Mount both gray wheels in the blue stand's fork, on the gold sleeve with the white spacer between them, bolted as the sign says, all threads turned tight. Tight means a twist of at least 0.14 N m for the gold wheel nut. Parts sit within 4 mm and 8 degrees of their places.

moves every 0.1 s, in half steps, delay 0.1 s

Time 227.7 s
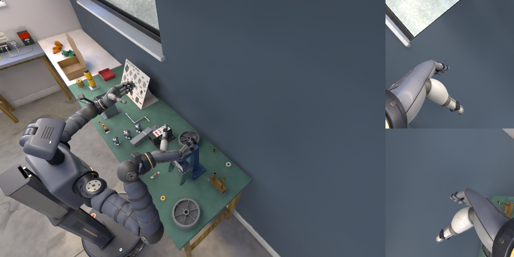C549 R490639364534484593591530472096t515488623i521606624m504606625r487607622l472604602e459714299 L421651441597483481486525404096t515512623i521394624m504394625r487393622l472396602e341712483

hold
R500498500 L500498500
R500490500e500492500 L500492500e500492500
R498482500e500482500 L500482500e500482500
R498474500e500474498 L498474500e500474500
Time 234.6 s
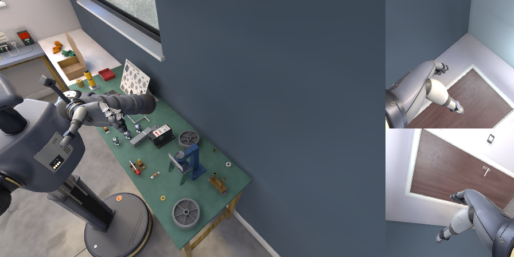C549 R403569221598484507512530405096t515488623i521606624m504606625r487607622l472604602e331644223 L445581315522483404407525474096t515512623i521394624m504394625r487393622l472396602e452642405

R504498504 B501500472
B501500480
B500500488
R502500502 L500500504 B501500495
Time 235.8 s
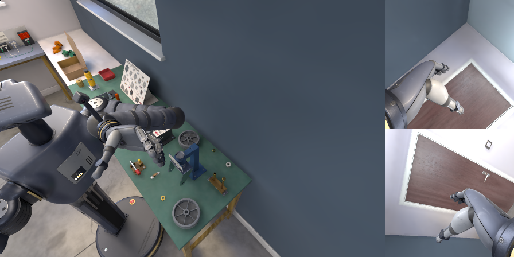C549 R427570205599484500505530405096t515488623i521606624m504606625r487607622l472604602e352644213 L475582297516483403405524480096t515512623i521394624m504394625r487393622l472396602e485642387

B515500500
B503500504
B499500512
B500500524
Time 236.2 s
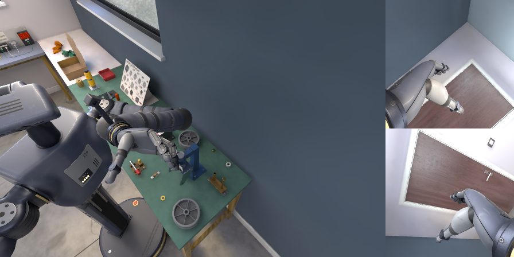C549 R429569205599483501506530405096t515488623i521606624m504606625r487607622l472604602e358644211 L477581297517483403405525479096t515512623i521394624m504394625r487393622l472396602e488642387

R508500502 B501500535
L516504502 B502500544
B503500552
B503500560
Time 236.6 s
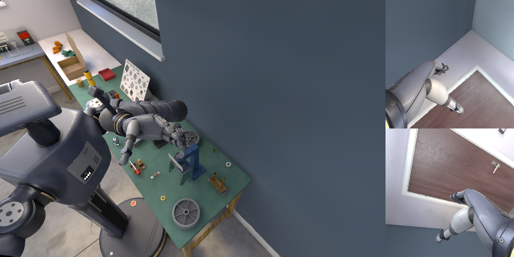C549 R450569214598484514518530406096t515488623i521606624m504606625r487607622l472604602e377644211 L485581311529483406409524467096t515512623i521394624m504394625r487393622l472396602e483642402

R494498506 L494498506 B503500566
B503500571
R498498504 B503500574
B504500576
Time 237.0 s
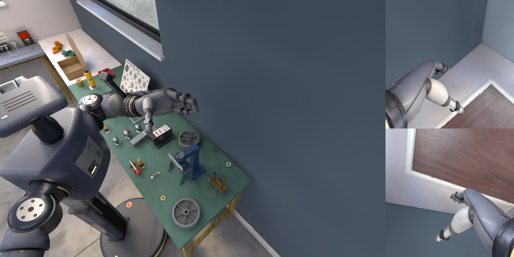C549 R478569234592483534538530412096t515488623i521606624m504606625r487607622l472604602e409644215 L491581337549483414418525448096t515512623i521394624m504394625r487393622l472396602e471642425

B504500577
B504500577
B503500575
B503500571
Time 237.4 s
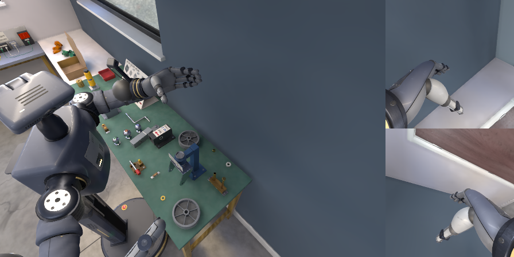C549 R505569262582484555557530424096t515488623i521606624m504606625r487607622l472604602e442644227 L494581365568483428432524430096t515512623i521394624m504394625r487393622l472396602e453642446

B503500566
B503500560
R500500496 B502500552
B502500543
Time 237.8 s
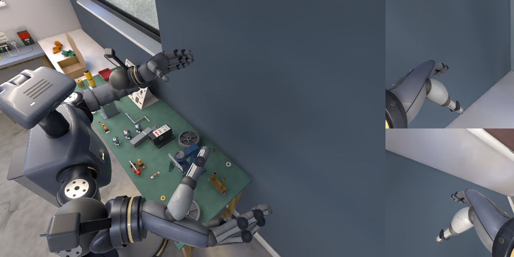C549 R520569288570484570571530436096t515488623i521606624m504606625r487607622l472604602e465644242 L490581387580483442447524419096t515512623i521394624m504394625r487393622l472396602e435642459

L498500496 B502500533
B501500523
R496500496 B501500512
R496500494 L500498494
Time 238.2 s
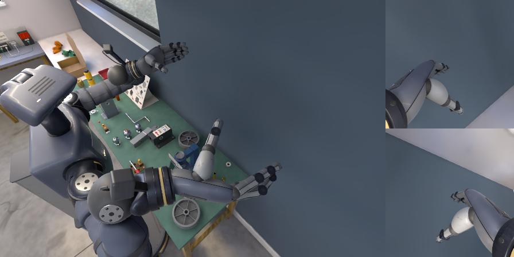C549 R525569300564484575575530441096t515488623i521606624m504606625r487607622l472604602e473644249 L487581396584483449453524415096t515512623i521394624m504394625r487393622l472396602e428642463

hold
L502500498
hold
hold
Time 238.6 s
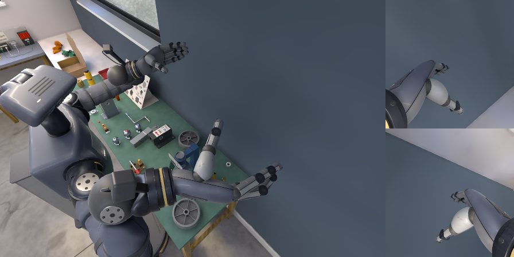C549 R525569298565483575575530441096t515488623i521606624m504606625r487607622l472604602e473644249 L488581395584483448453525415096t515512623i521394624m504394625r487393622l472396602e428642463

hold
hold
Li498500500m500512501r500507501l500501500
Li496500500m500543488r500533498l502518507
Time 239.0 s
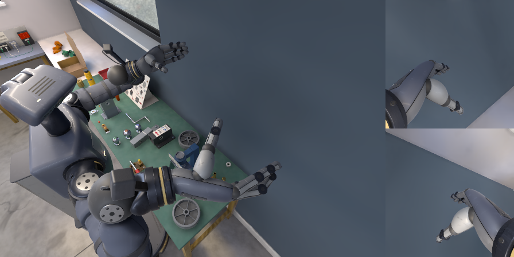C549 R525569299565484575575530441096t515488623i521606624m504606625r487607622l472604602e473644249 L488581395584483448453525415096t515512623i521394624m504396626r487395622l472396602e428642463

Li495500500m501558464r502561474l505549500
Lm502543455r502554453l507562474
Li498500500m502519466r504530452l505543455
Ll503514462
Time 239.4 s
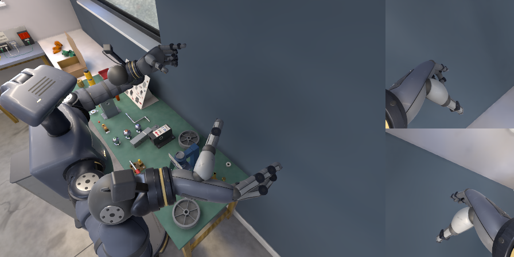C549 R525569299565484575575530441096t515488623i521606624m504606625r487607622l472604602e473644249 L488581395584483448453525415072t515512623i516396624m506455582r490459579l478461580e428642463

Lm500502493r500501491l501500480
Lm500501495r500500498
Rm500499500 Lm500500497r500499496l501500496
Ri498500500m500488501r500494501l500499500 Lr500500498
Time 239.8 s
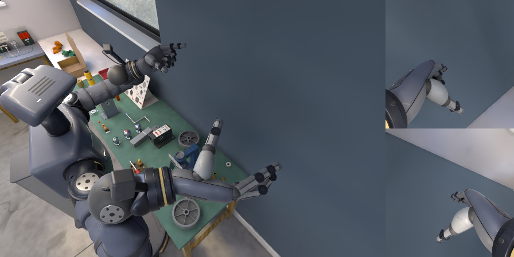C549 R525569299565484575575530441096t515488623i521606624m504605625r487607622l472604602e473644249 L488581395584483448453525415072t515512623i515394624m506457575r490460568l479461560e428642463

Ri496500500m500457488r500467498l502482507 Lr500500498l500500499
Ri495500500m502442464r502439474l505451500 Lr500500499
Rm502457455r502445453l507438474
Ri498500500m502481466r504470452l505457454
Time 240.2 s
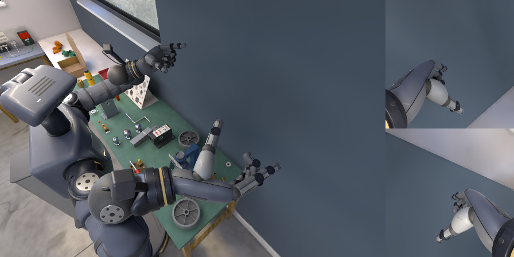C549 R525569299565484575575530441073t515488623i516605624m505548593r489546597l475554601e473644249 L488581395584483448453525415072t515512623i515394624m506456575r490460567l479461559e428642463

Rr502495472l503486462
Rm500498493r500500488l501500481
Rm500500495r500500495l501501493
R498506502498498500500t500507501i500493501e504508500 L498506498502500500500t500493502i500507502
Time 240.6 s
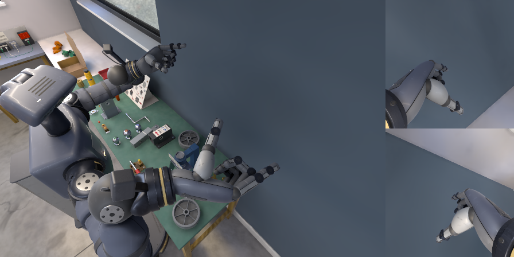C549 R525569299565484575575530441072t515488623i515605624m506544576r490540567l479539561e473644249 L488581395584483448453525415072t515512623i515394624m506456575r490460566l479461559e428642463

R494522506492496498500t500512501i500489501l500500498e512526510 L494518496504502502500t500488501i500511501e500504500
R494536508490494498500t500513501i500487501e528542528 L492526494506504504500t500489501i500511501e492512512
R496540506490492498500t500513500i500487500e531550531 L492530496508504504500t500490499i500512495
R494546510488490496500t500513500i500486500e520550528 L490536494510506504500t500491494i500512488
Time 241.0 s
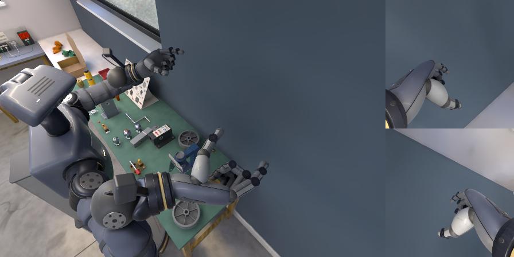C549 R524576300561487578578525443050t515502624i516590625m506544574r490540566l479539560e478653253 L486586394583487446451527417052t515499624i516409625m506456575r490460566l479461559e426645465

R490564514480488496500t500513500i500487500e525570538 L482558488514508506500t500489488i501513483
R484582514476484494500t500506500i500495500e527586554 L474580480520510510500t501489483i501510487
R484592516474482494500t501520498i501482498m500500498r500501498l500500498 L472590480524512512500t501490487i500503494
R484594520472482494500t500503500i500497500m500499500r500501500l501500500 L474592480524514512500t500495493i500503499e466534527
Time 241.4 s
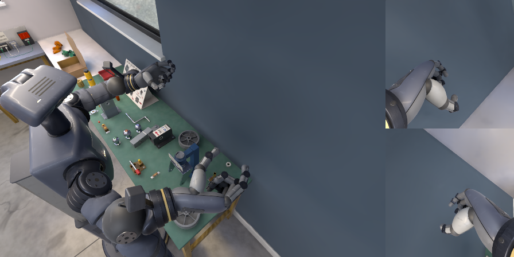C549 R521594303551499586585513450029t515516624i516576625m506544574r490540566l479539559e483671264 L481603390579500439443535426030t517485608i516424608m506456575r490460566l479461559e421652470

R484594520472480494500t500499500m500500501e485584534 L474592478524514512500t500497498i500503500e464530527
R484596520472480494500t499495501i499506501r500500501l500500501e462580513 L476592478524512512500t500497499i500502499e466528523
R482596518470480495500e454576509 L486592476526512512500t500490498i501508497m500500497r500500498l500500498e472528518
R482594516472480494500e458572521 L498592472526514512500t500497499i501503499m500500499r500500499l501500500e478526512
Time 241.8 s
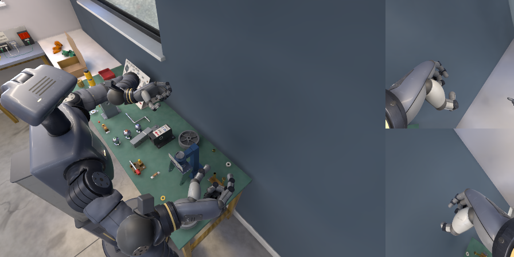C549 R517616308538517591592499462028t515517625i515576625m506544574r490541566l479539560e476689269 L476624385572519434433543439022t516479606i517427607m506456574r490460566l479461559e415658475

R484594518472482494500e461570531 L504594472524514512500t500493499i501508498m500500498r500499498l500500498e482524508
R486594522472482494500e452566527 L504596474524514512500t500503501i499497502m500500502r500500501l500500501e484524506
R486594524472480494500e434560507 L498596478524512510500i499496502r500500501e484524504
R482594522472480494500e430556505 L490594478522512510500e486524502
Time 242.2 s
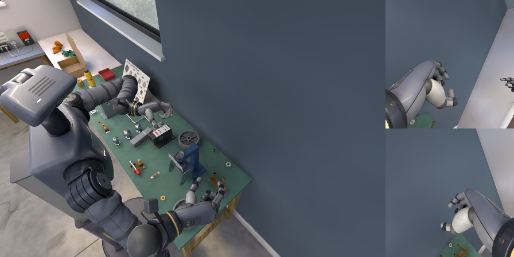C549 R513638313526534590597488477028t515517625i515576626m506544574r490541566l478539560e464704274 L477646379563537432424547455020t516477606i517429607m506456574r490460566l479461559e411664476

R480594518472480494500 L484592476522512512500e488524500
R482594518472480494500 L482594478524512512500e490520498
R484594522472480494500 L480594480524512510500e490520500
R486596524472480494500 L476594482522512510500e490522498
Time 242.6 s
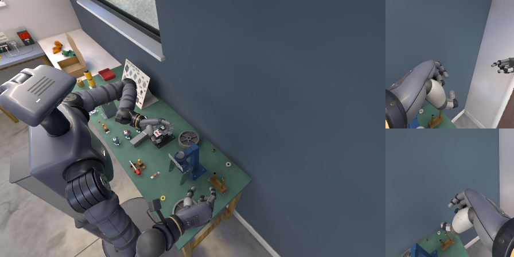C549 R508659317515552584598481495028t515517625i515576626m506544574r490541566l478539560e450715279 L472668374553554435417547471022t516479606i516427608m506456575r490460566l479461559e409670476

R484596522470482495500 L472592484522512512500e492518496
R482594522472482492500 L466592485522512512500e492518498
R482594522472480492500 L462588485524512510500e494518496
R482594522472480494500 L458588485526512512500e500514496
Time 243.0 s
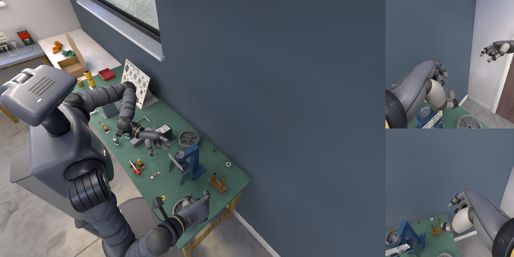C549 R505682322506569572596477514028t515517625i515576626m506544574r490541566l478539560e435722283 L464689371543568441411544487022t516479606i516427608m506456575r490460566l479461559e407674475

R484596522472482494500 L462590487526514512500e502512494
R484596522472482494500 L468592489526514512500e506512490
R482596522472480494500 L476594488526514514500e514510486
R482596522472480492500 L484596486526514514500e522510480
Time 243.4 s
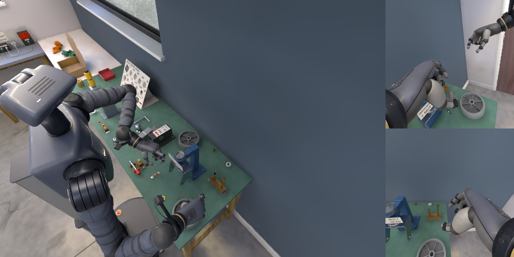C549 R500706327499584554591478536028t515517625i515576626m506544574r490541566l478539560e421724285 L456713368529584454407535506022t516479606i516427608m506456575r490460566l479461559e408677473

R482594522472482492500e446496495 L492596484526514512500e526514474
R482594522472482494500e451484469 L496598486526514512500e529514469
R482596524472482494500e459484471 L496600486526512512500e531512465
R482598524472482492500e466492491 L496598486526512512500e533514461
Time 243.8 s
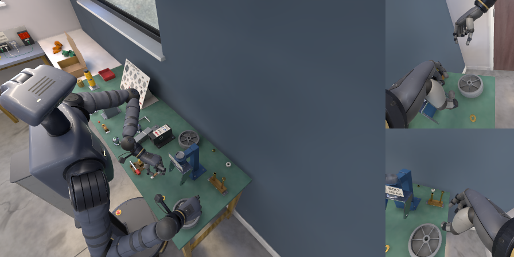C549 R496726331497593537584483551028t515517625i515576626m506544574r490541566l478539560e411721281 L455733366518593468406526520022t516479606i516427608m506456575r490460566l479461559e414681466

R482598524474482492500e472498504 L498598488526514512500e533516457
R482596524474480494500e478498506 L498600488526514512500
R482596524472480494500e490492486 L498600488526512512500e507544456
R482596522472482494500e498490476 L498598488524512512500e483568458
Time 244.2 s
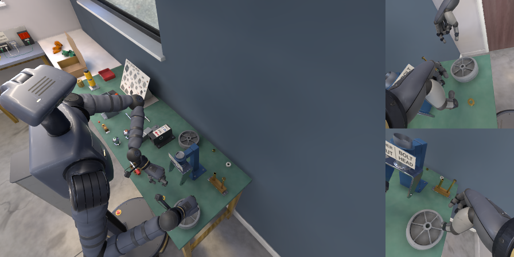C549 R493748335497599516575492566028t515517625i515576626m506544574r490541566l478539560e406720281 L454756364507599486407512534022t516479606i516427608m506456575r490460566l479461559e419687456

R482594520476484494500 L496596486522512512500e475570458
R484588518480486494500 L498590488518510508500e475562458
R490576512488492496500 L498578494512506504500e471552466
R496558506494496498500 L498560500506502502500
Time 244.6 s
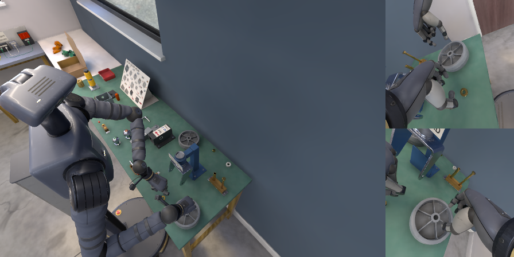C549 R490767338500600501568500574028t515517625i515576626m506544574r490541566l478539560e405721281 L453776362500600499409500542022t516479606i516427608m506456575r490460566l479461559e414701448

R498532502 L500532500
hold
L500498500
hold
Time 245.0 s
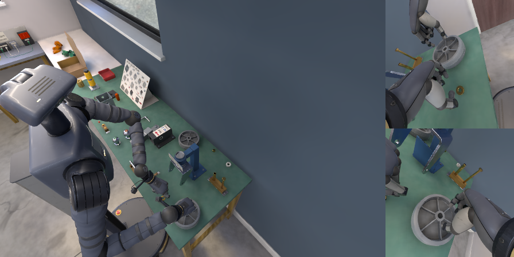C549 R489772338500600500567500574028t515517625i515576626m506544574r490541566l478539560e405721282 L453780362500600500409500542022t516479606i516427608m506456575r490460566l479461559e412703446

hold
L500504502
L500524502
L498544504
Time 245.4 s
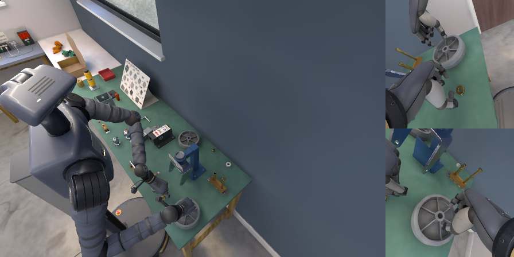C549 R489772338500600500567500574028t515517625i515576626m506544574r490541566l478539560e405721282 L453782362500600500409500541022t516479606i516427608m506456575r490460566l479461559e412704446

L496550504
L498548504e490516486
L500544502e494514484
L500536500
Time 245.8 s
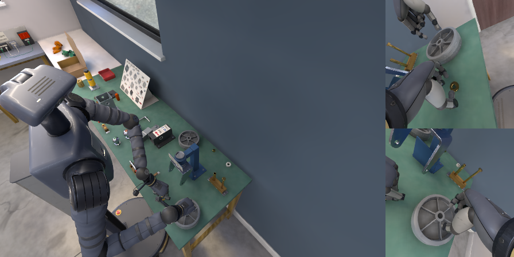C549 R489772338500600500567500574028t515517625i515576626m506544574r490541566l478539560e405721282 L453793363500600500409500541022t516479606i516427608m506456575r490460566l479461559e409707442

L500520498
L500506500
hold
hold
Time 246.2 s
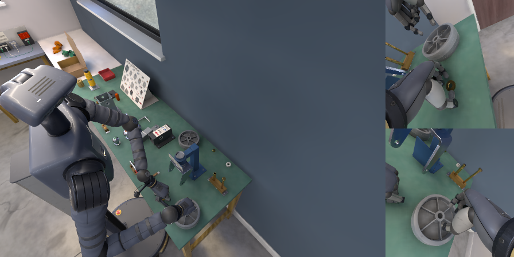C549 R489772338500600500567500574028t515517625i515576626m506544574r490541566l478539560e405721282 L453795363500600500409500541022t516479606i516427608m506456575r490460566l479461559e408709441

L500504500
L500508500
L500508500
L500508500
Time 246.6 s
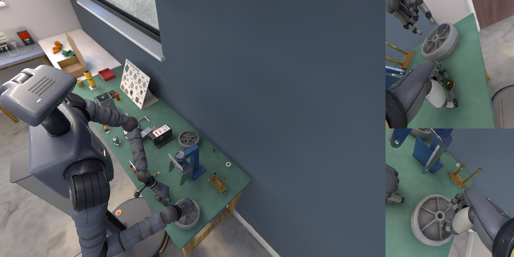C549 R489772338500600500567500574028t515517625i515576626m506544574r490541566l478539560e405721282 L453797363500600500409500541022t516479606i516427608m506456575r490460566l479461559e408709440

hold
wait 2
Lt501495500i501505500
hold
Li501505500
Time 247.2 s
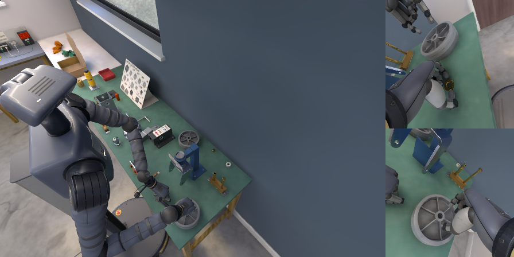C549 R489772338500600500567500574028t515517625i515576626m506544574r490541566l478539560e405721282 L453797363500600500409500541019t517477606i517430608m506456575r490460566l479461559e408710440

Li500505500
Lt500499500i500505500
Li499500500
Lt500500499i501502499m500500499r500500499
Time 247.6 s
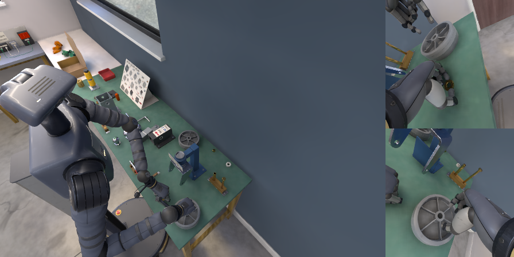C549 R489772338500600500567500574028t515517625i515576626m506544574r490541566l478539560e405721282 L453797363500600500409500541015t517475606i517434608m506456575r490460566l479461559e408709440

Lt500498499i501503498m500500497r500500497l500500497
Ll501500497
Lt500496499i500505499m500500497r500500497
L498496500m500500497r500500497l501499498
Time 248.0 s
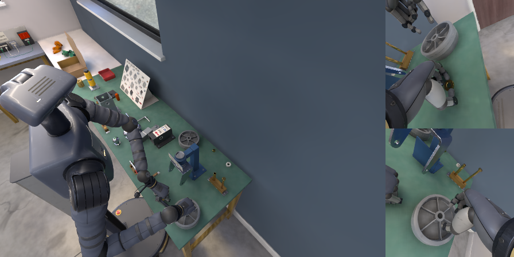C549 R489772338500600500567500574028t515517625i515576626m506544574r490541566l478539560e405721282 L453797363500600500409500541014t517474606i518434608m506456572r490460563l479461557e408709440

L500490500t500497499m500500497l500500498
L500484500i501505498m500500497r500500497l500500498
L500482500m500500497l500500498
L500482500
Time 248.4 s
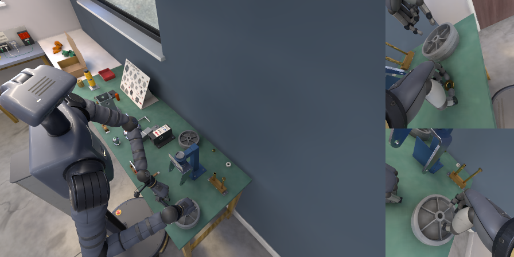C549 R489772338500600500567500574028t515517625i515576626m506544574r490541566l478539560e405721282 L452795363500600500409500541014t517474607i517434608m506456568r490460560l479460554e408709442

L500482500m500500497r500499498l500499499
L500486500
L500492500
Lm500499499r500499499l500499499
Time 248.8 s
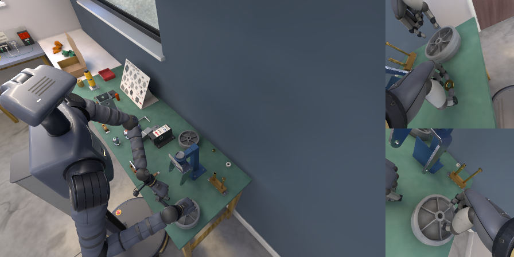C549 R489772338500600500567500574028t515517625i515576626m506544574r490541566l478539560e405721282 L452792363500600500409500541014t517474607i517434608m506456565r490459558l478460553e408708443

hold
hold
L490492522498498500500e494492524
L479484550498494500500e481484548
L469478573500490500500e465480567
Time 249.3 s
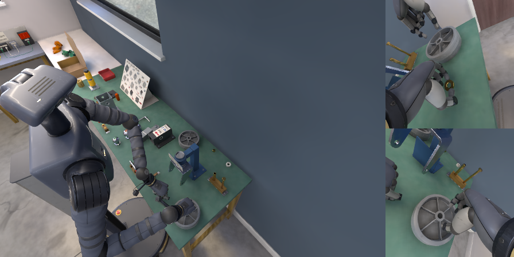C549 R489772338500600500567500574028t515517625i515576626m506544574r490541566l478539560e405721282 L451790366500600499408500540015t517474607i517434608m506455564r490459558l478459552e407706448

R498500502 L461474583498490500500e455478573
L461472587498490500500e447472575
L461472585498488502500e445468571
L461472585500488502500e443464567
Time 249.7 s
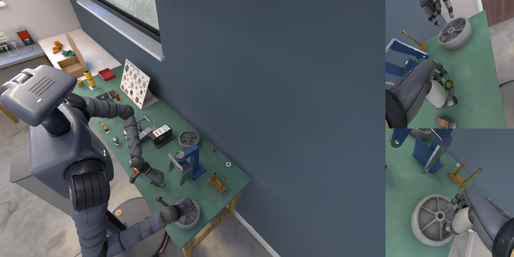C549 R489771339500600500567500574028t515517625i515576626m506544574r490541566l478539560e405721282 L443784384500600498405501533015t517474607i517434608m506455564r490459558l478459552e395700465

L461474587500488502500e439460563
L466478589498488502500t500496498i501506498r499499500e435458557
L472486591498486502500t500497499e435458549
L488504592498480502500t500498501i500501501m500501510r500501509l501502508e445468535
